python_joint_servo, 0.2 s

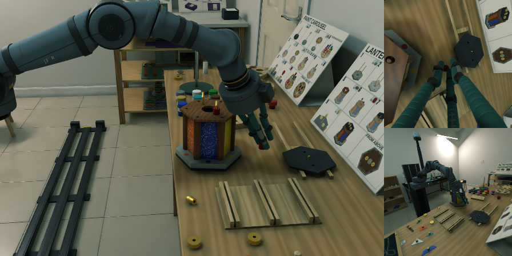R joints -7 4 61 51 2 48 49, 844 102 899, 44 19 -88, 81 35 48, 20. Torso joints 731. Base. Camera 569 -766 1360, 9 90 -43, 100 -10 0
arm.servo_j([-0.123, 0.068, 1.071, 0.890, 0.031, 0.840, 0.850])
arm.gripper.move(0.020)
torso.move(0.731)
base.move(0.000, 0.000, 0.000)

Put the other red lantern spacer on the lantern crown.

arm.servo_j([-0.138, 0.067, 0.934, 0.963, -0.007, 0.915, 0.850])
arm.gripper.move(0.017)
